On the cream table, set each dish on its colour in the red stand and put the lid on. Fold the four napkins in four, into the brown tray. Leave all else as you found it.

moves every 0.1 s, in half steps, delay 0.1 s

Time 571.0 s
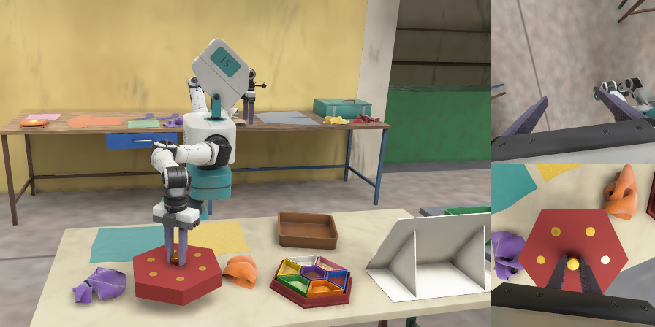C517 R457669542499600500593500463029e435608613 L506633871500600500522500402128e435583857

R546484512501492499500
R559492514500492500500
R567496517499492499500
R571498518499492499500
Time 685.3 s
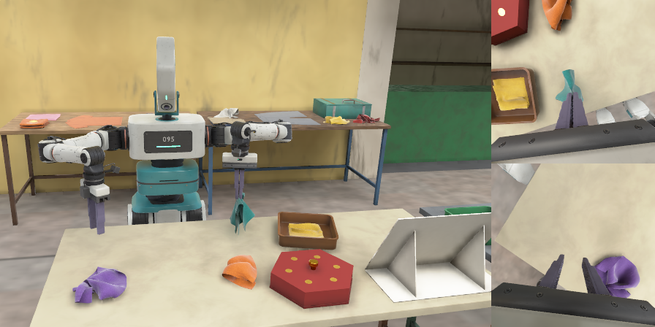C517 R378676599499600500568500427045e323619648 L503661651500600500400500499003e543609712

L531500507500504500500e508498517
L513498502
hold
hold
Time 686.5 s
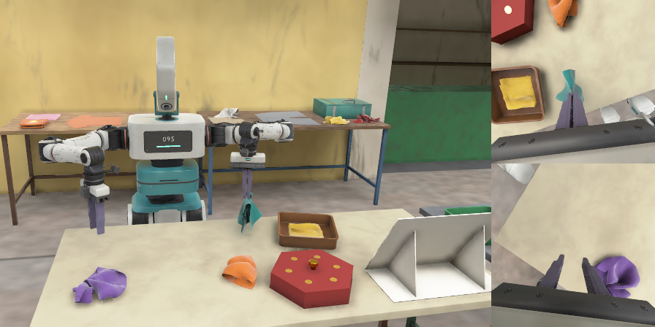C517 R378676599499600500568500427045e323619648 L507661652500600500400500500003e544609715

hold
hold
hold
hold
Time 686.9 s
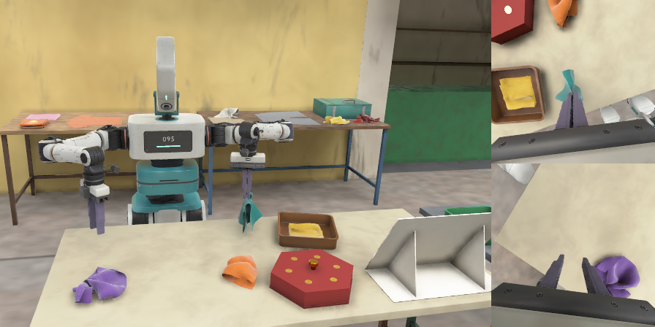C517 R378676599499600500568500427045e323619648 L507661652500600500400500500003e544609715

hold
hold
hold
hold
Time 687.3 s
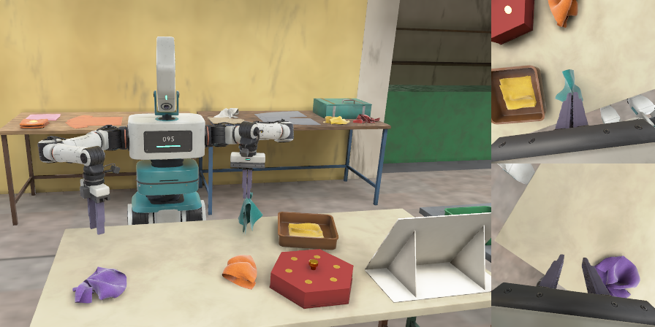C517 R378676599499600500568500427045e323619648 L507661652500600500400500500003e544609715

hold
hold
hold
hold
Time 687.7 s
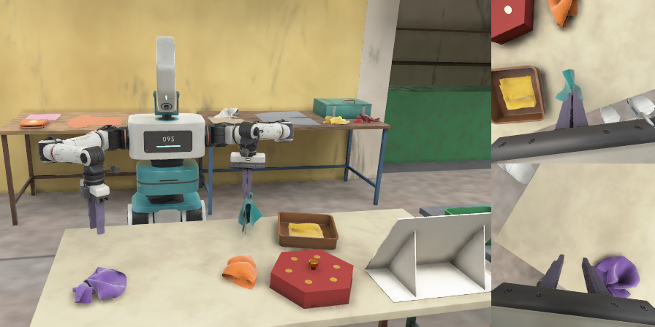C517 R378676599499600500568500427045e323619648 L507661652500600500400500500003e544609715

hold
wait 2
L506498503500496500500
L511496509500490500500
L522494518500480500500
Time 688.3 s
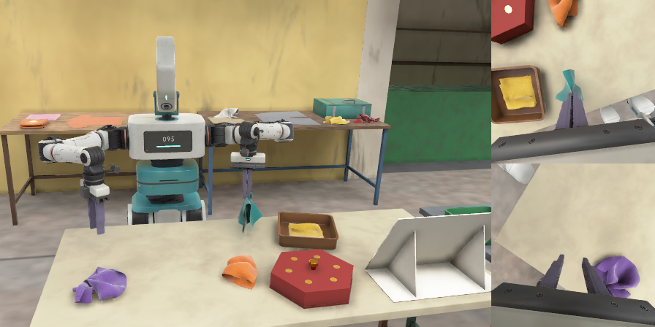C517 R378676599499600500568500427045e323619648 L508661652500600500400500498003e545609716

L529490525500474500500
L533490530500470500500
L536490530500468500500
L537490531500468500500
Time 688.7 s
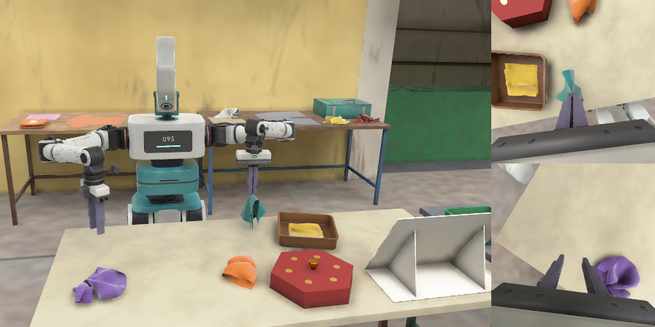C517 R378676599499600500568500427045e323619648 L514659658500600500403500478003e548610724

L537488531503468500500
L537488531503466500500
L537490531500466500500
L537490531499468499500
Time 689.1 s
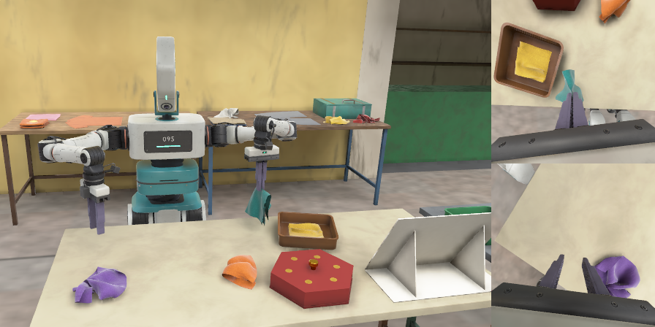C517 R378676599499600500568500427045e323619648 L522657665500600500411500454003e550612732

L540490531500468500500
L544494533500466500500
L547498533500466500500
L550500533501468499500
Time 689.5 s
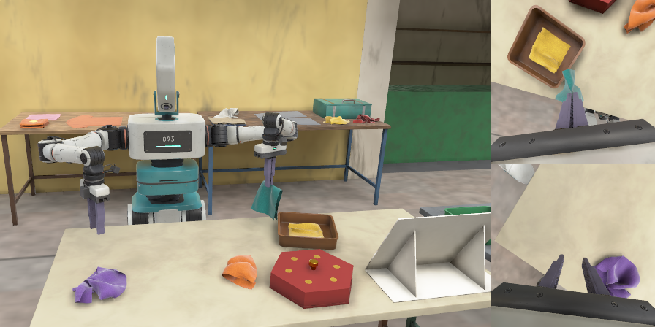C517 R378676599499600500568500427045e323619648 L532655672500600499426500433003e552614741

L551502534501468499500
L552504536500468500500
L552504536500466500500
L551502534500466500500
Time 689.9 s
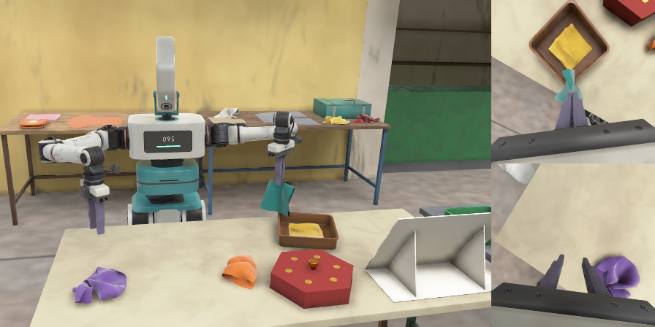C517 R378676599499600500568500427045e323619648 L543656679500600500445500417003e552618749

L551502534501468499500
L552502536501468499500
L551502534500468500500
L550504533500468500500
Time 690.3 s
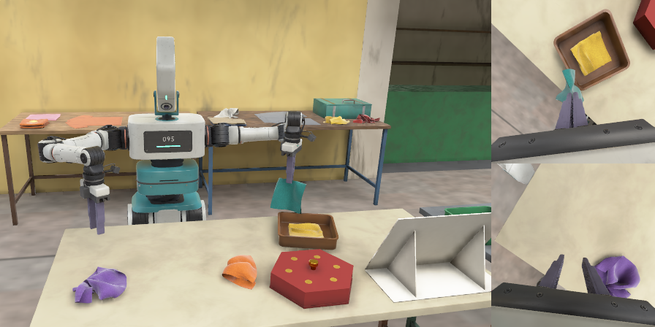C517 R378676599499600500568500427045e323619648 L554656687500600500467500405003e552620756

L547506530501470499500
L542512521501474499500
L534520510499480499500
L527526500499484499500
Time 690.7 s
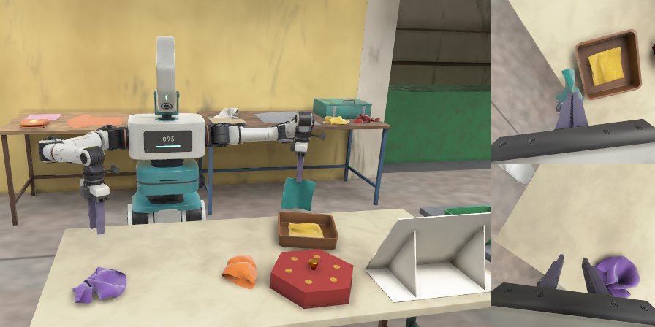C517 R378676599499600500568500427045e323619648 L564658693500600500488500401003e551622760

L522530491500488500500
L515530484500492500500
L509528478
L505524473499498499500
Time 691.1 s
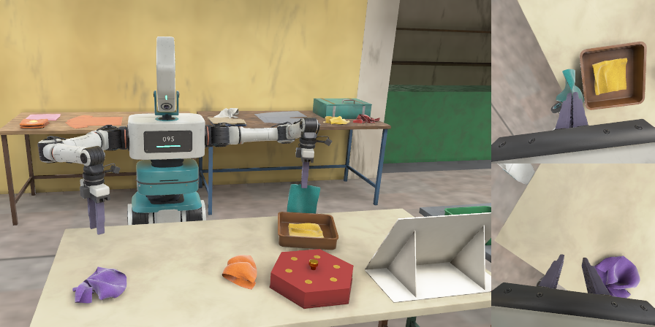C517 R378676599499600500568500427045e323619648 L568665690500600500496500400003e551622759

L503522470
L500522467500498500500
L498522466
L498520466
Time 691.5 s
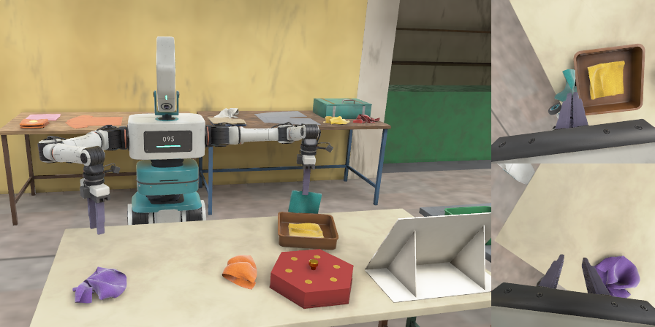C517 R378676599499600500568500427045e323619648 L569670684500600500497500400003e552621754

L498518466e499490476
L498518466501500499500e500488470
L500518465e501492466
L500516465503500500500e498490466
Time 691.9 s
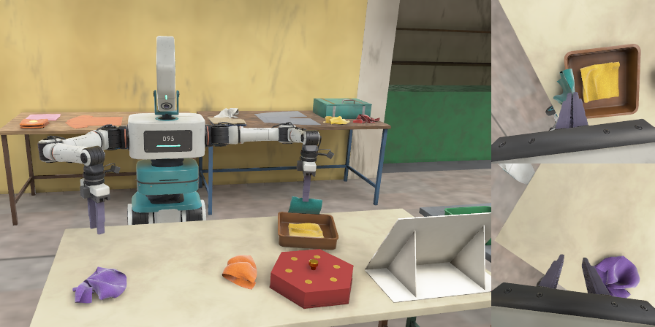C517 R378676599499600500568500427045e323619648 L568674676500600501497501400003e552619747

L498514466503500500500e500494459
L499514463503500500500e497496459
L500516465504500499500e496494457
L500514465504500499500
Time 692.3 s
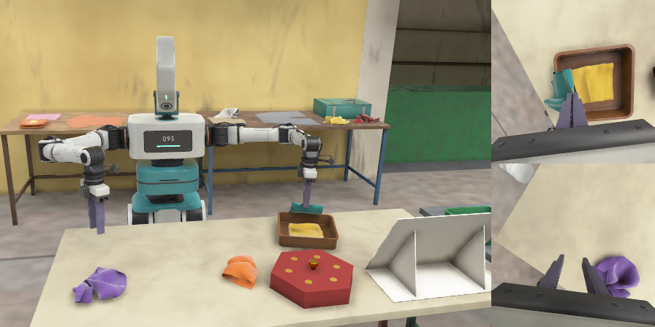C517 R378676599499600500568500427045e323619648 L568678668500600504497504400003e552618737

L498516466504500499500
L498516466504500499500
L498516466504500499500
L500518465504500499500
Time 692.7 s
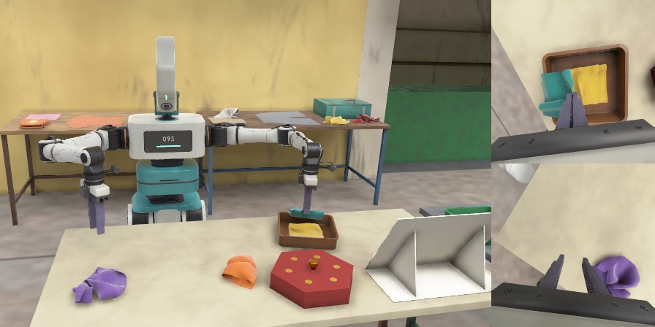C517 R378676599499600500568500427045e323619648 L568681661500600508497508400003e550617727

L500518465506500500500
L500518467506500500500
L498520469504500499500
L500522470504500499500
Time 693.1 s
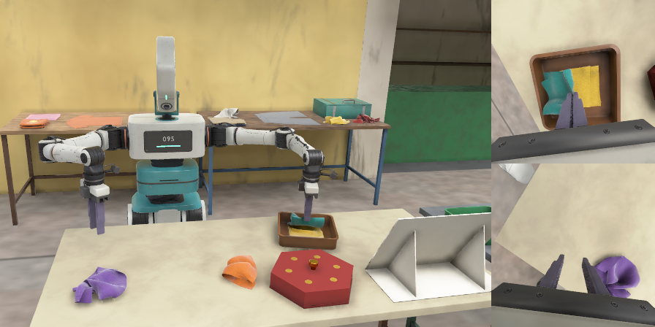C517 R378676599499600500568500427045e323619648 L568685653500599512497512401003e546618716

L498524472506500500500
L498526472506500500500
L498526472504500499500
L500526473
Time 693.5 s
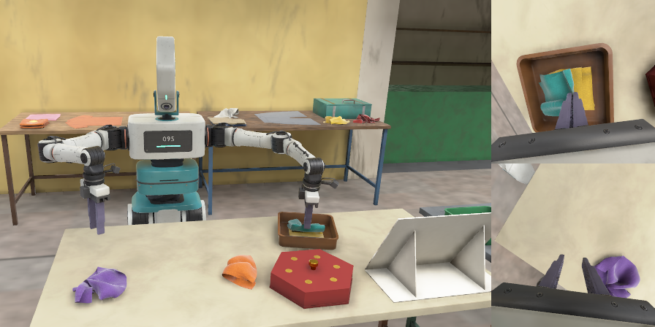C517 R378676599499600500568500427045e323619648 L568690647500599517497517401003e541621705

L499524476501500499500
L501518483
L500512489
hold
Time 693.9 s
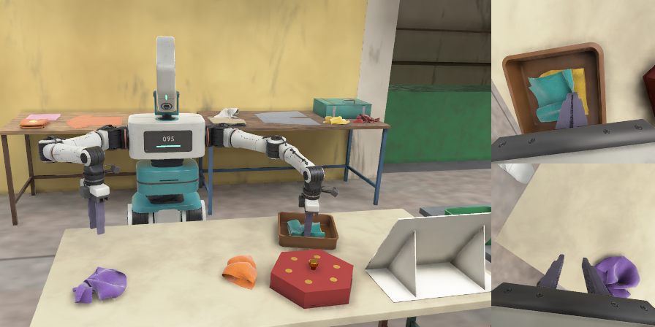C517 R378676599499600500568500427045e323619648 L567695643501598518497518402003e537623699

hold
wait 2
L500500500500500500510
L500500500500500500504
L500500500500500500508
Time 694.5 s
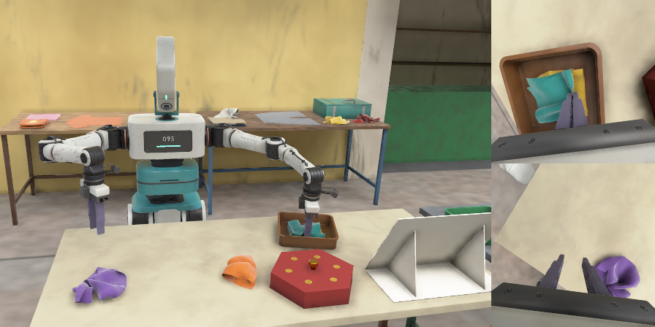C517 R378676599499600500568500427045e323619648 L568695642501598518497518402003e536623699

hold
L500498500500500500511
hold
L500496500500500500508
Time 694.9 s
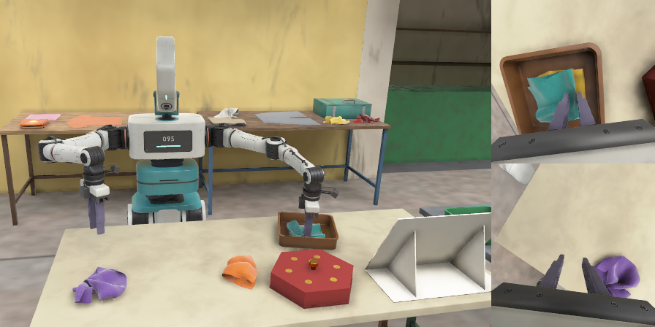C517 R378676599499600500568500427045e323619648 L567695642501598518497518402019e536623699

L500494500
L500490497500500500503
L500480497
L499470496
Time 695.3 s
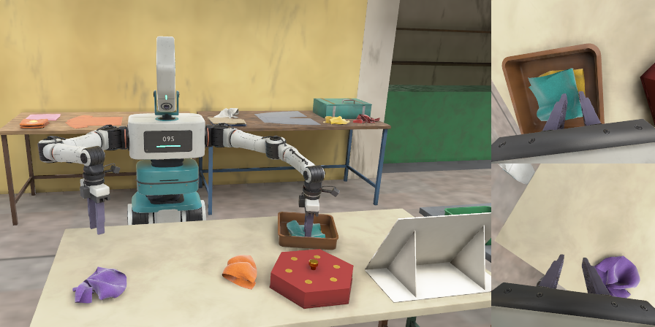C517 R378676599499600500568500427045e323619648 L567693642501598518497518402030e536622698

L500462497497500500500
L501458499
L502460511493504501500e523470536
L501466524487508501500e544472568
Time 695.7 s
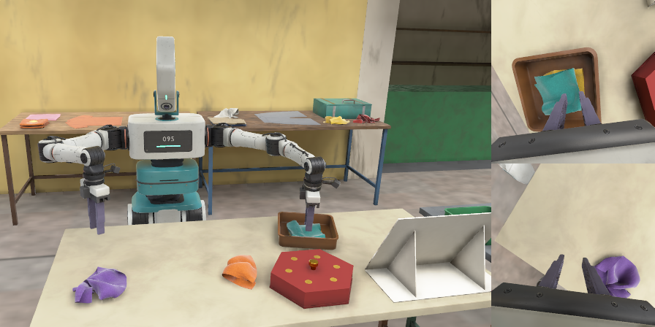C517 R378676599499600500568500427045e323619648 L568684642501599514496514401030e538617702

L501474537483508502500
L500480538480510502500
L499488531486508502500
L499492520491504503500
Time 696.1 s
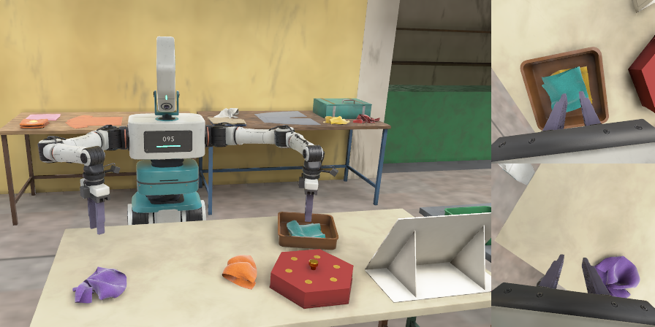C517 R378676599499600500568500427045e323619648 L568679650501600502489502401030e548616721

L500496508496502501500
hold
hold
hold
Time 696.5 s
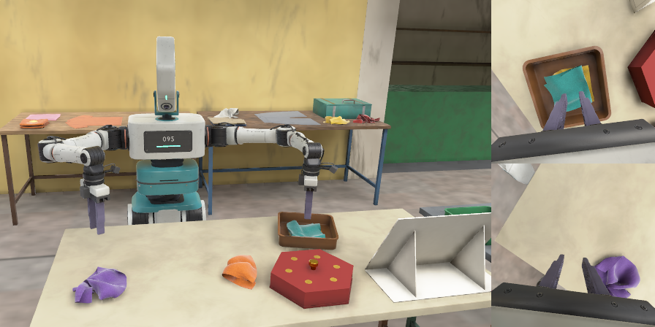C517 R378676599499600500568500427045e323619648 L568679651500600500488500401030e549616724

L500504506500500500497
L499510514500498500500
L499518528500496500500
L497524538501494501500
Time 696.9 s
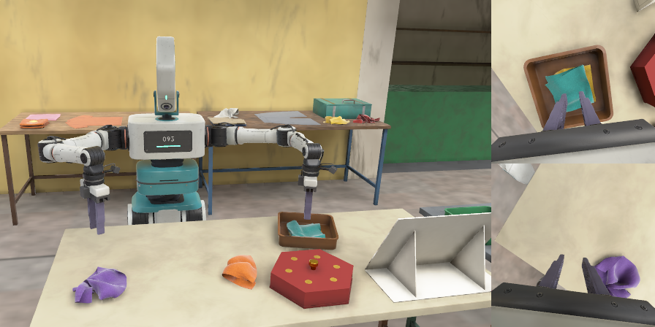C517 R378676599499600500568500427045e323619648 L568681654501600500490500401030e550617727

L497528544501494501500
L497530544501492501481
L499530540
L500528533500496500500
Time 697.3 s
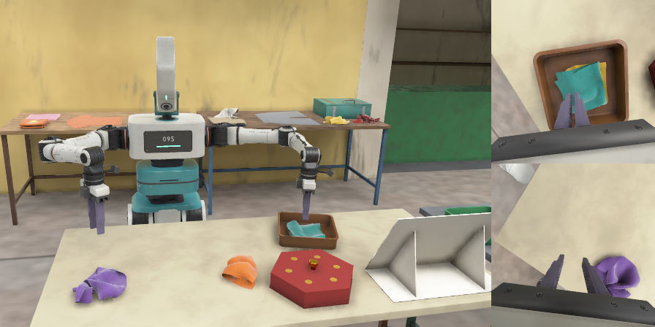C517 R378676599499600500568500427045e323619648 L567687663500600500494500400006e552620737

L503528521500496500500
L504528513
L505526506
L506524503
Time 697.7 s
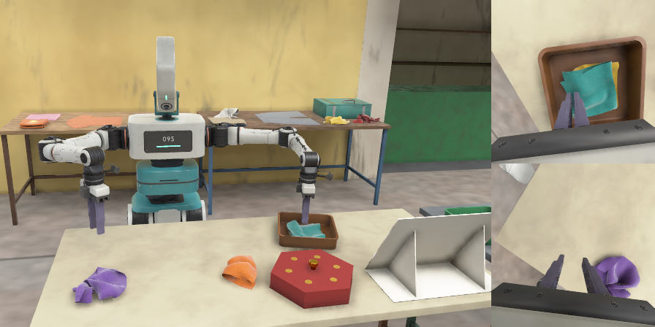C517 R378676599499600500568500427045e323619648 L568693667500600500496500400006e552622740

L506522503
L507518502
L511512503
L514508501
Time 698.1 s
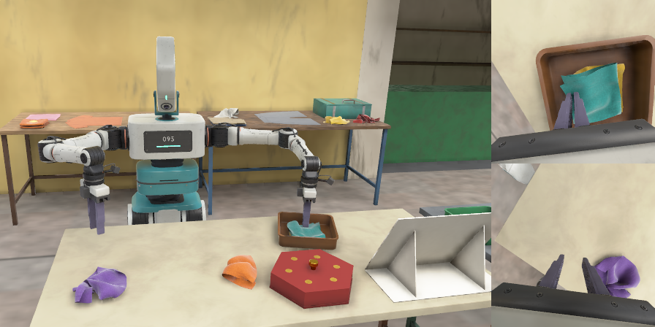C517 R378676599499600500568500427045e323619648 L570697667500600500496500400006e552622740

L514506498
L514500498
L516498499
L516500499
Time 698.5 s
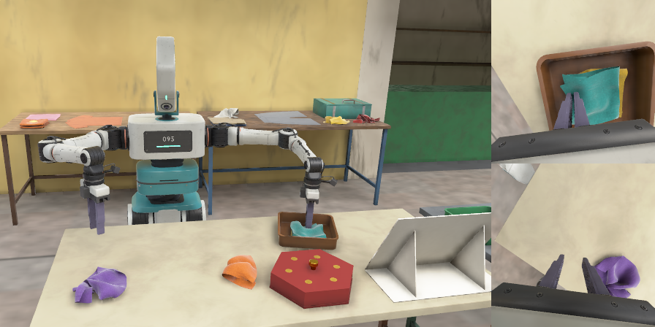C517 R378676599499600500568500427045e323619648 L573697667500600500496500400006e552623739

L514500498
L514496498
L510488499
L507480499
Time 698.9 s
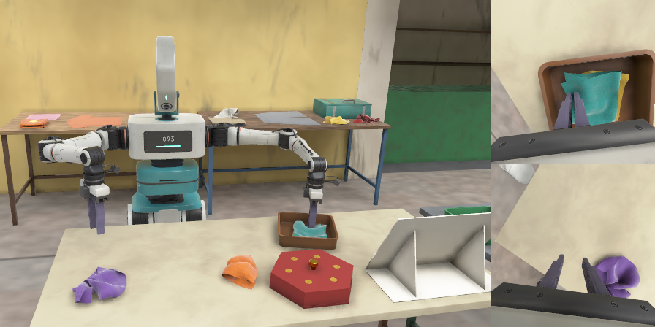C517 R378676599499600500568500427045e323619648 L576696667500600500496500400006e552622737

L500472497
L493466495
L483458494
L476450492e499484499
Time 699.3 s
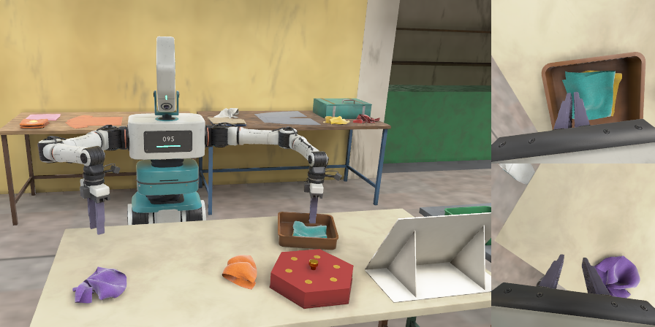C517 R378676599499600500568500427045e323619648 L574689666500600500496500400006e552621737

L474448489e499482493
L474452489e497482494
L479464492e499490493
L485476495e499494496
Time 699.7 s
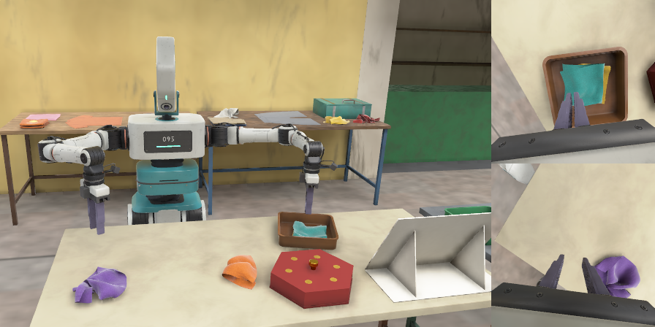C517 R378676599499600500568500427045e323619648 L569679664500600500496500400006e551618736

hold
L499498499
hold
hold
L496500496499504501500
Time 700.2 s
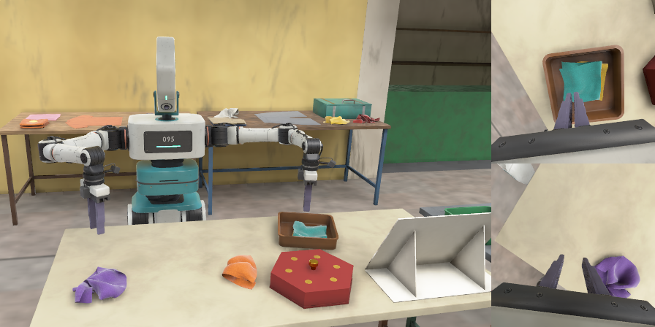C517 R378676599499600500568500427045e323619648 L568677663500600500496500400006e551617736

L490500490497510500505
L484498482494518500500
L477496475493524498509
L473496471490528498500
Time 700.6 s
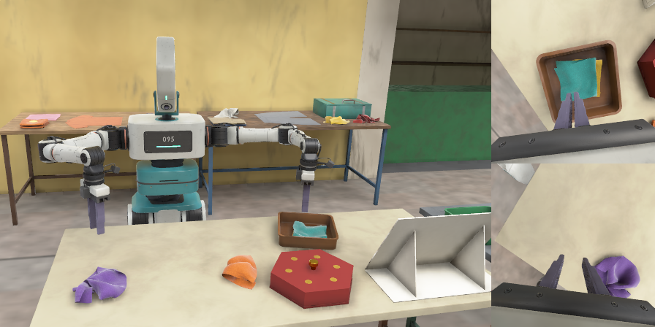C517 R378676599499600500568500427045e323619648 L565677660500600497484497401015e551617736

L473496468490530498504
L471498469490532498500
L470498468489532500504
L471496469489532500500
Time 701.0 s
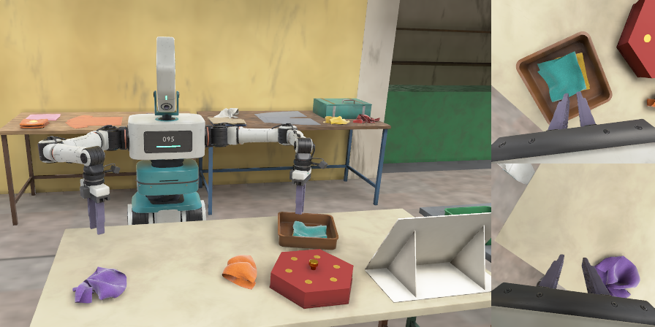C517 R378676599499600500568500427045e323619648 L558676653500599489461490409023e551617735

L471494469490532498503
L470496468490530498500
L470496468489530500504
L469496469489532500500
